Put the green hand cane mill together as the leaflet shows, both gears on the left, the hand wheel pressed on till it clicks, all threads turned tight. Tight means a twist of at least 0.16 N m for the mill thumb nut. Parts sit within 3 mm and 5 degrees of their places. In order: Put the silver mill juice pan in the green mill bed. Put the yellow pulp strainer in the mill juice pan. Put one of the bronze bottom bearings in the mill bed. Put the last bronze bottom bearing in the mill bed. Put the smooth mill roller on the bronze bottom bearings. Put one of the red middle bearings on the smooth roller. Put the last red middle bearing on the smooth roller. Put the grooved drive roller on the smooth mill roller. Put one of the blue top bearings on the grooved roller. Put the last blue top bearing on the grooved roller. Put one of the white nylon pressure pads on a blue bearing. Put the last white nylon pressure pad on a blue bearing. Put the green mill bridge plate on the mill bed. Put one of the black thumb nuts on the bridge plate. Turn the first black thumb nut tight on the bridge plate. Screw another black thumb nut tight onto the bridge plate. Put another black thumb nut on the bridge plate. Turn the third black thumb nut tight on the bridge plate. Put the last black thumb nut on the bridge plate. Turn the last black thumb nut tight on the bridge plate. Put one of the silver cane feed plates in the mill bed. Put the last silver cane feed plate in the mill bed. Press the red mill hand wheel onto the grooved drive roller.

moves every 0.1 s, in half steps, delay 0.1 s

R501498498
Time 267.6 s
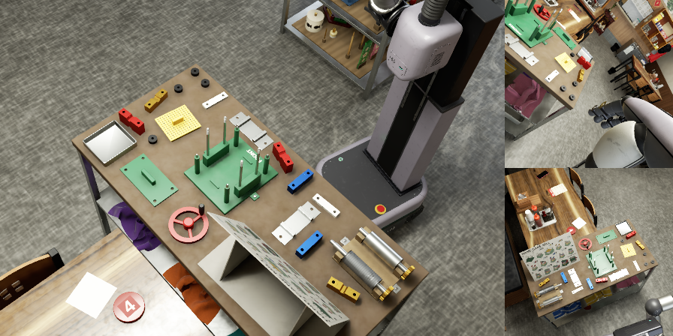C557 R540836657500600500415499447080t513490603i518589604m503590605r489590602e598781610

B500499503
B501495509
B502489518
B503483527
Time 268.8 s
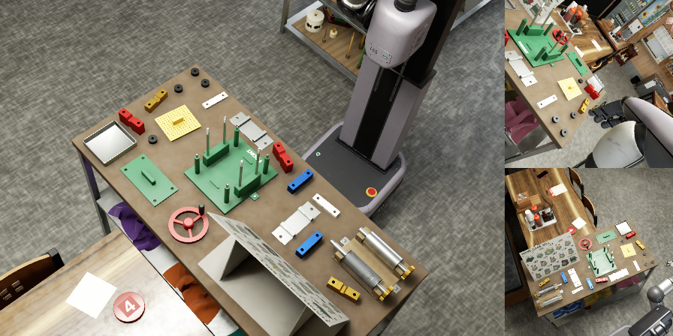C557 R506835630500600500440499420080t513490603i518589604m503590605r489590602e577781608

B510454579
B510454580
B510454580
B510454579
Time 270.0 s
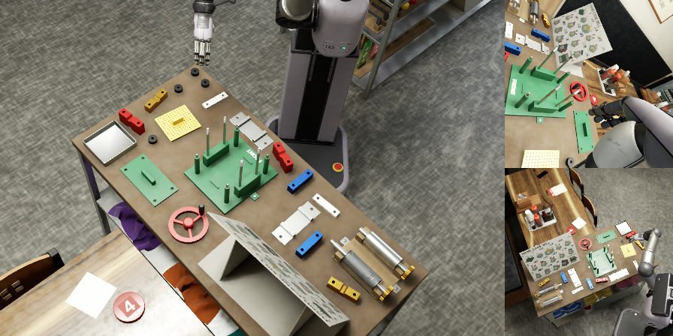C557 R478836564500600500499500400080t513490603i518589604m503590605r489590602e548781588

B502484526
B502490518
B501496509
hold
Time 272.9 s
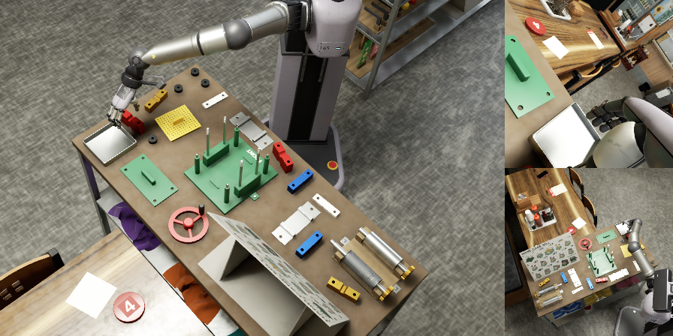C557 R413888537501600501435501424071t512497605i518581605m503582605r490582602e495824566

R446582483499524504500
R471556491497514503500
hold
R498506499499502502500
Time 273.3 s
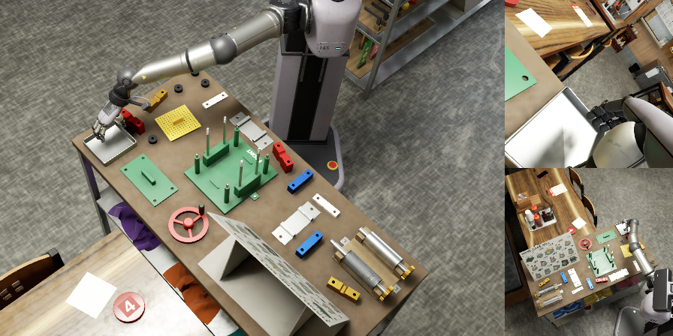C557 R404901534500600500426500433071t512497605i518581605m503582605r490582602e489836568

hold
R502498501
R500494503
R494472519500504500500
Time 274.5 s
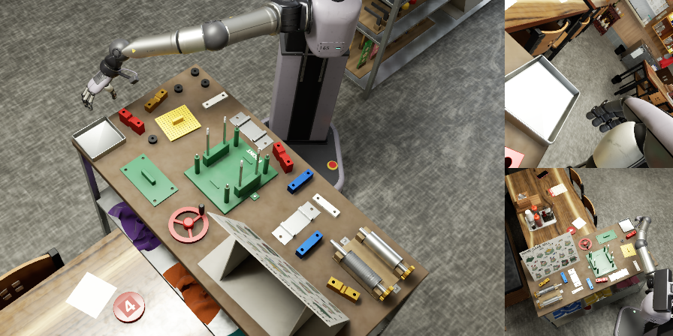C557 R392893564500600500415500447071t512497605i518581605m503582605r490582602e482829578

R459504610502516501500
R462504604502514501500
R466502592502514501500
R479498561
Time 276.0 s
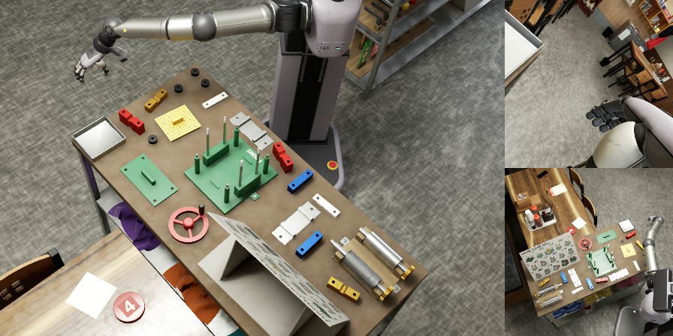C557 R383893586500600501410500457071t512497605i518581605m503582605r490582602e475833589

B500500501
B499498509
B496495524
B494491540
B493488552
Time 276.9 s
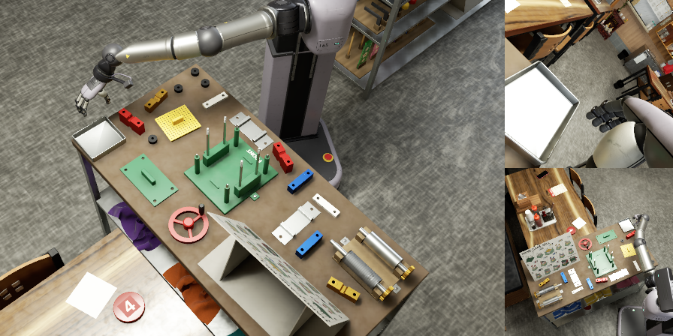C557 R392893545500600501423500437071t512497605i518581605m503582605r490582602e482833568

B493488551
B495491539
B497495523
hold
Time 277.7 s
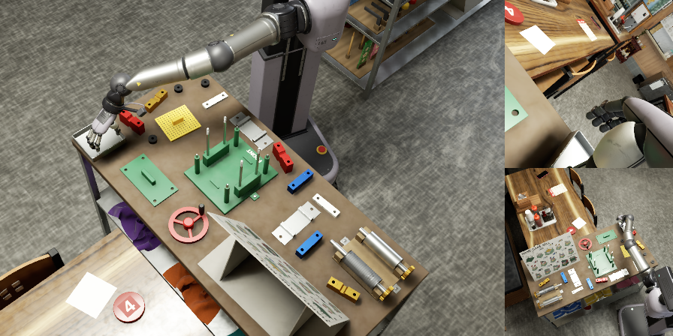C557 R403893521500600501433500426071t512497605i518581605m503582605r490582602e487833559

R488502524500504500500
R475506547500508500500
R460512571500510500500
R455518577500512500500
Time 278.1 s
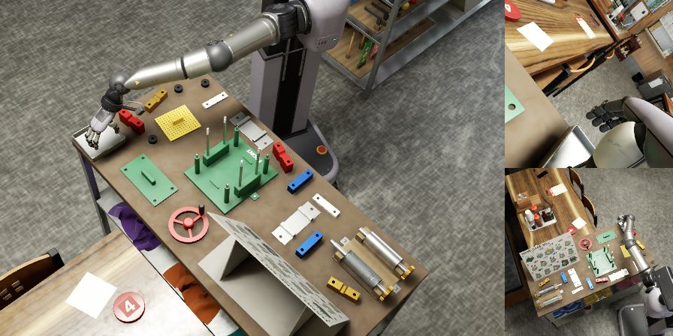C557 R399895528500600501430500429071t512497605i518581605m503582605r490582602e485834561

R462532563499510502500
R478542539499508502500
R492534519
hold
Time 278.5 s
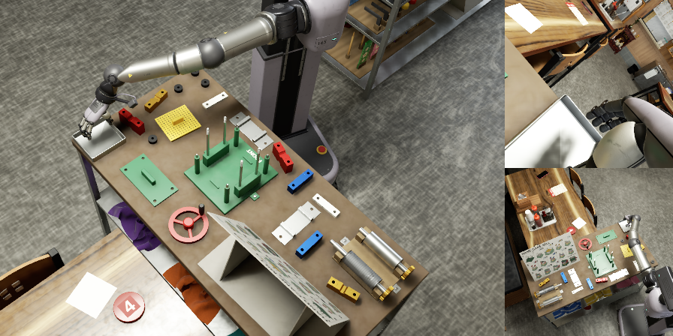C557 R394900536500600500427500432071t512497605i518581605m503582605r490582602e480837565

hold
hold
R504516501498502499500
R506534502
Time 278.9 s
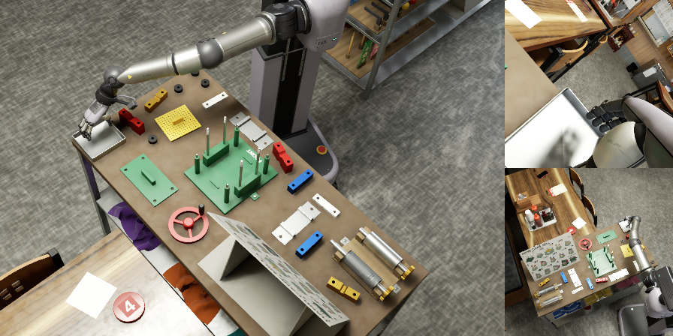C557 R394902537500600500426500433071t512497605i518581605m503582605r490582602e480838566

R504546501
R504544501
R503530503
hold
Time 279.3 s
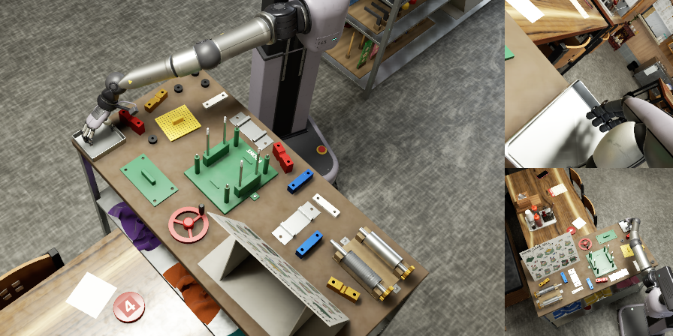C557 R394910537500600499426500433071t512497605i518581605m503582605r490582602e478841568

hold
hold
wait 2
Rt500489498i500508499m500513499
Rt501481494i502519494m500520496
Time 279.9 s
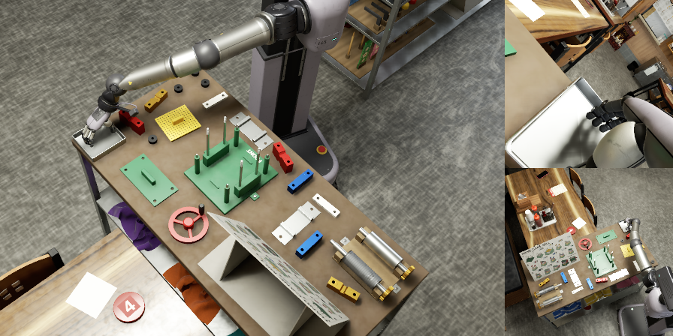C557 R394911537500600499426500433080t512492604i518587605m503589605r490582602e478841568

Rt501482493i502519493m500518496
Rt502484492i502513493m500513496
Rt504484492i501510494m500517494
Rt505483490i501507495m500519491
Rt507482490m500519491
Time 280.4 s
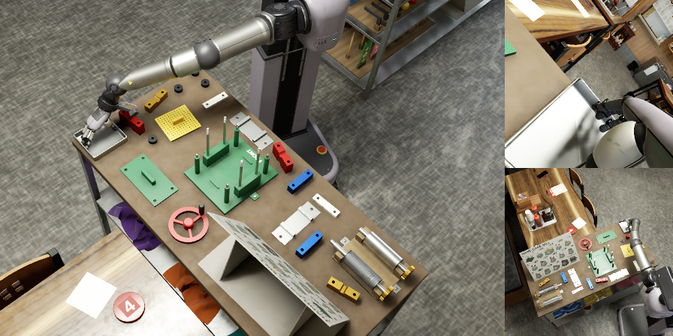C557 R394911537500600500426500433080t513488603i520599600m504598604r490582602e478841568

Rt507481489i501507495m499519490
Rt505479488i500507495m498519490
Rt503480488
hold
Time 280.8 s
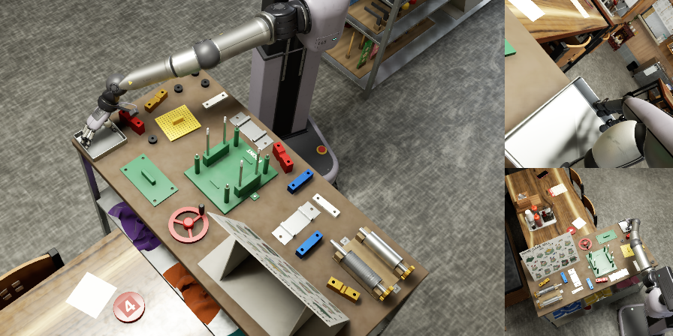C557 R394911537500600499426499433080t518491603i520601599m504601603r490582602e478841568

R503498500
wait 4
R504498501
R506500502
hold
hold
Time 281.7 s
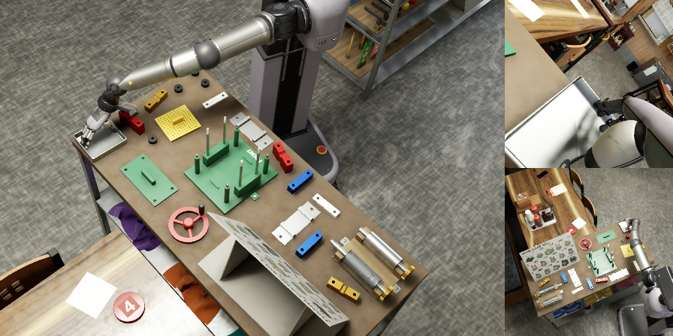C557 R394911537500600499426499433080t517491604i520601598m504602603r490582602e478841568

hold
R504480501
R504460501
R503442500
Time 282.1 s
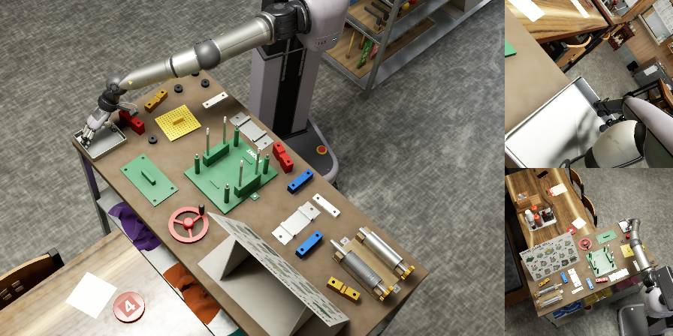C557 R394908537500600500426500433080t518491604i520601598m504602603r490582602e479840567

R504440498
R504456501
hold
hold
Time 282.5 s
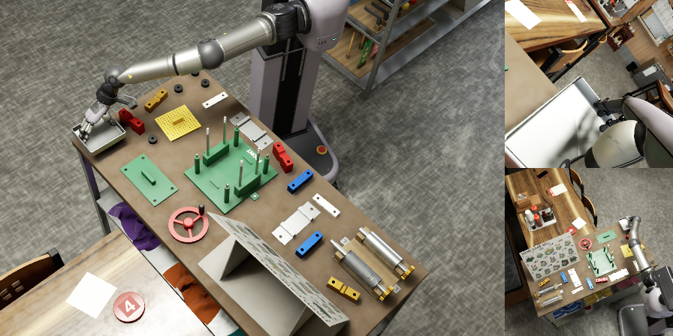C557 R394901537500600500426500433080t518491604i520601598m504602603r490582602e481837565

hold
R518472491
R537446481e534460469
R563432467500498500500
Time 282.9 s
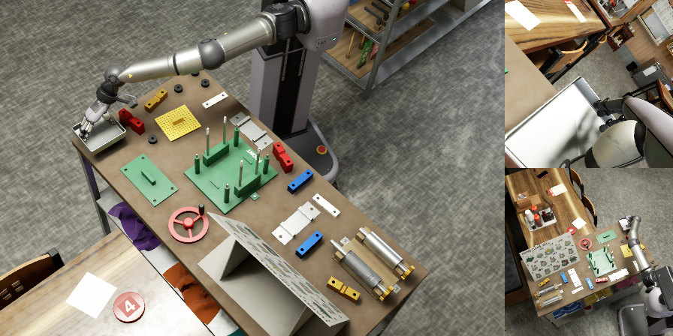C557 R396897535500600499426500433080t518491604i520601598m504602603r490582602e484834562

R581436461
R582444459
R574454463
R549468476
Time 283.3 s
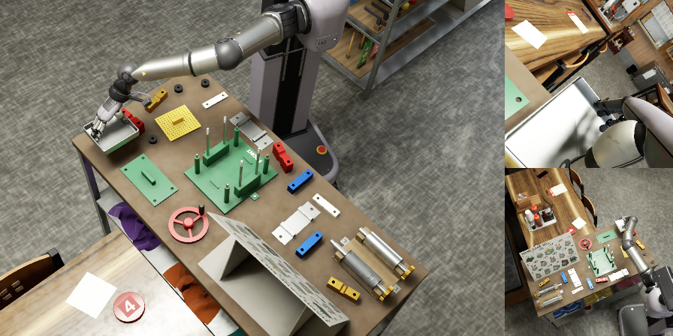C557 R410887528500600499426500432080t518491604i520601598m504602603r490582602e496824554

hold
hold
hold
hold
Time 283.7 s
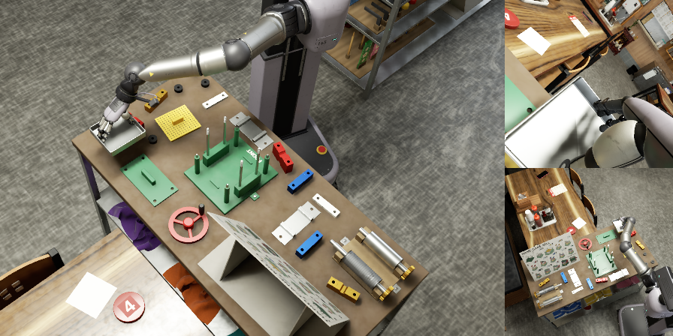C557 R412886527501600500426500432080t518491604i520601598m504602603r490582602e499823552

hold
hold
B500504500
B501515500
R506494502 B502530500
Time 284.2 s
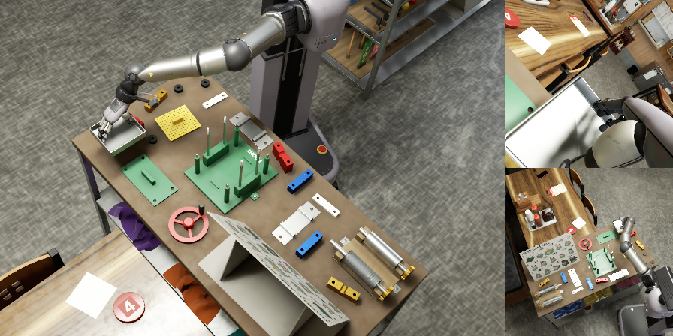C557 R414887528501600500426501432080t518491604i520601598m504602603r490582602e502823553

B503544500
B503552500
B503555500
Rt499485494i501507495m499512495 B503551501
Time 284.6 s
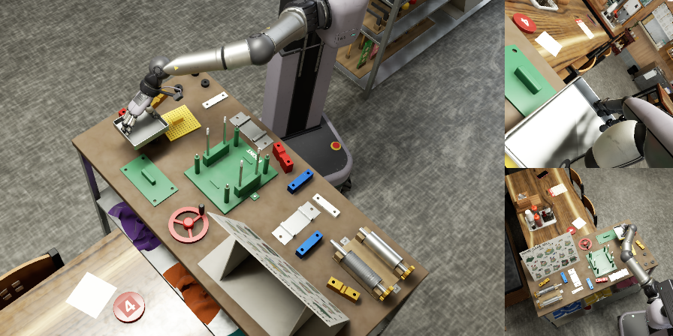C557 R438885537501600500426500432080t518491604i520601598m504602603r490582602e522823561

Rt497484493m499516492 B502541500
Rt497484493m498518489 B501528500
Rt500486494i500507495m498518489 B501512500
Rt501484493i500507495m497518488
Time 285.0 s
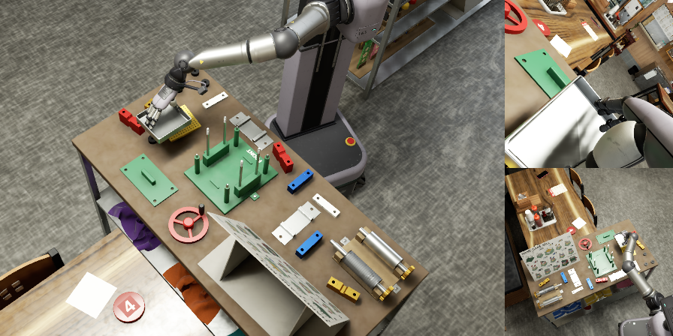C557 R448885541500600500426500432080t514494604i520604597m504605602r490582602e534823566

Rt500480491i500507494m496518488
hold
hold
hold
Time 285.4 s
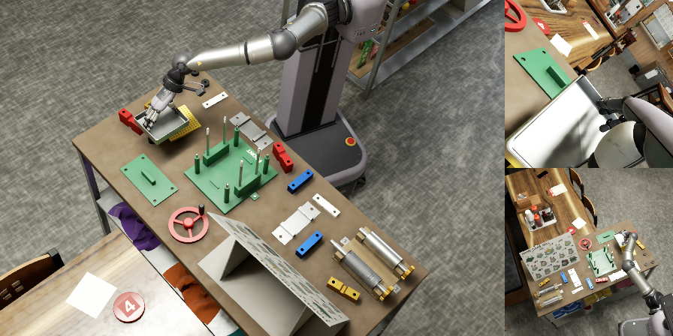C557 R446886540501600500426500432080t513495605i519606596m503607602r490582602e534823566

hold
hold
hold
hold
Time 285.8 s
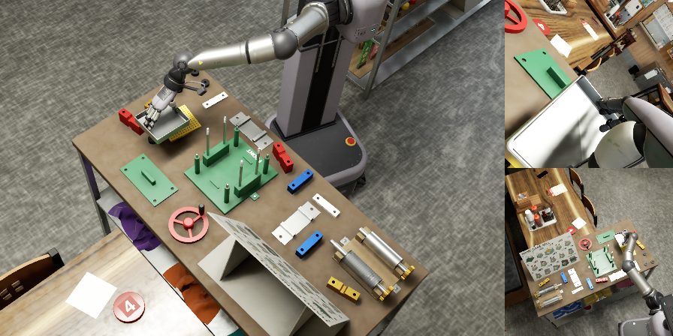C557 R447886540501600500426500432080t513495605i519606596m503607602r490582602e534823566

hold
R522462490
R541428480
R556396471500498500500
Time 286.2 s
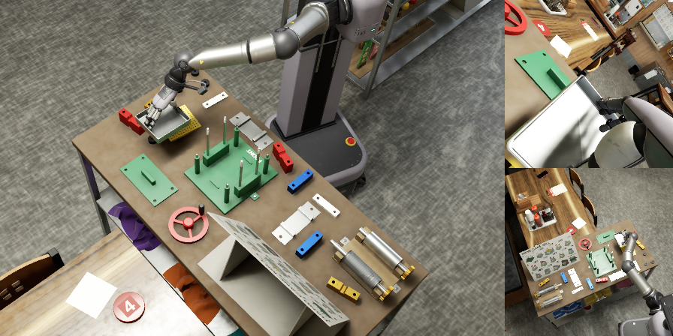C557 R449881539501600500426500432080t513495605i519606596m503607602r490582602e537821564

R560386472
R560382472
R559382471
R561382471500498500500
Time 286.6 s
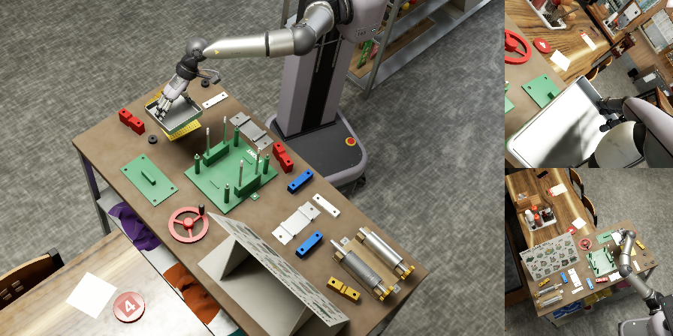C557 R459861534501600500427500432080t513495605i519606596m503607602r490582602e548814563

R565384466
R574392463
R582404459
R594428454
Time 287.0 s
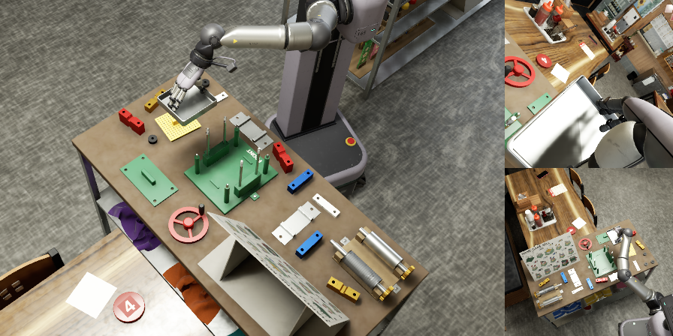C557 R472842527501600500427500431080t513495605i519606596m503607602r490582602e558809563

R604458449500498500500
R606502446
R602540448
R589574455500498500500
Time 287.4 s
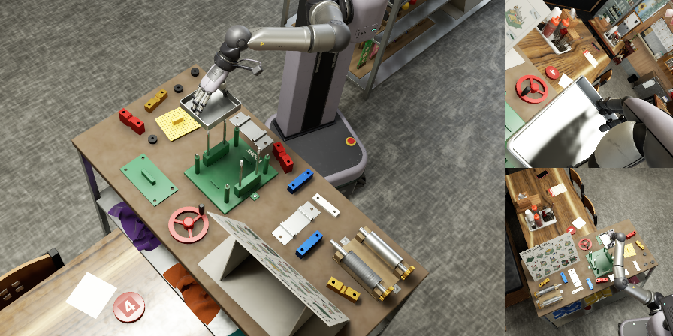C557 R490840518501600500428500431080t513495605i519606596m503607602r490582602e573811561

R576592463
R555604476
R536608486
R518608494
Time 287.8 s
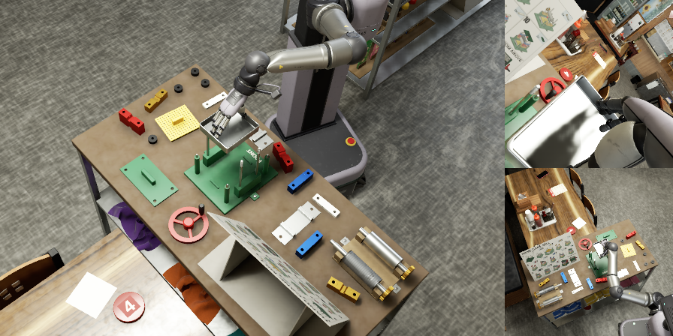C557 R501860512501600500429500430080t513495605i519606596m503607602r490582602e584819559

R507606501
R503604503
R502602504
R502598504
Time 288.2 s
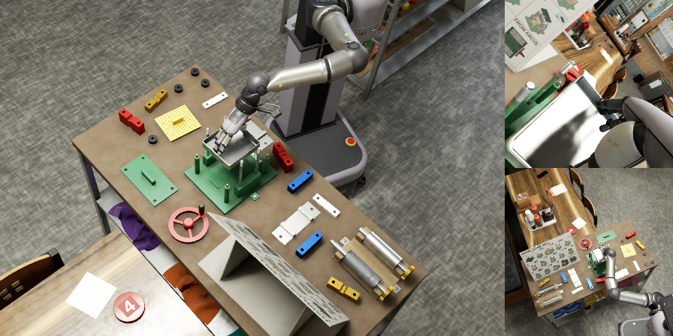C557 R501880511501600500429500430080t513495605i519606596m503607602r490582602e585827557

R502590504
R500560503
hold
R500504503
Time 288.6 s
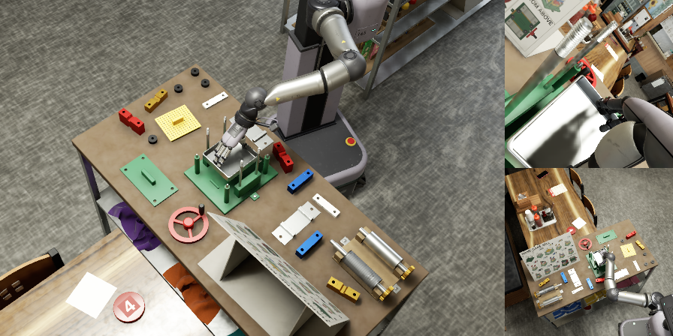C557 R501890511501600500428500430080t513495605i519606596m503607602r490582602e584832555

hold
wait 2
Rt492481491i502505496m501505497
R500494503t487478487i503507494m502508494
Rt485479487i504507495m503511492
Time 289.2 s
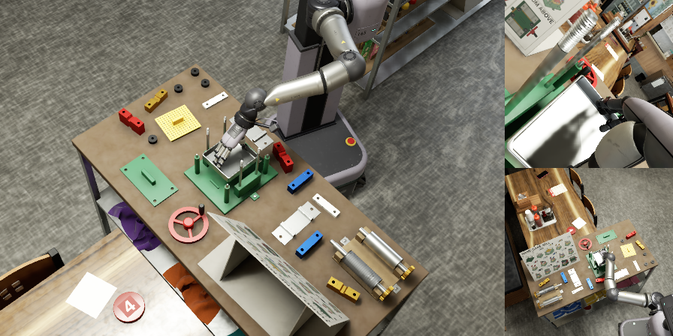C557 R501890511501600500428500430080t509494604i519605596m503606602r490582602e584832555

Rt490479488i504507495m502516490
Rt494478487i502507494m500518488
R496496505500498500500t494479486i499507494m498518488
R496496505
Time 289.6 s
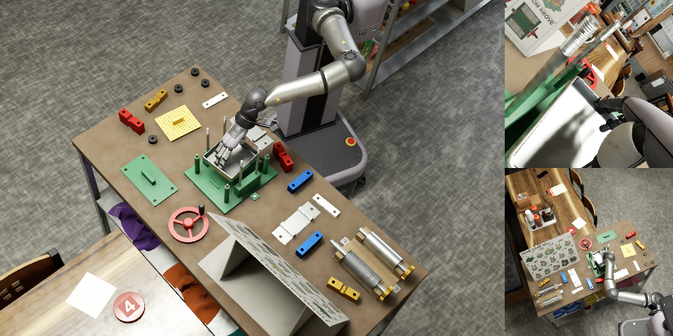C557 R502890511501600500428500430080t505494603i522603597m506605602r490582602e584832555

hold
R498496506500504500500
R499498507500510497500
R500502506500514494500
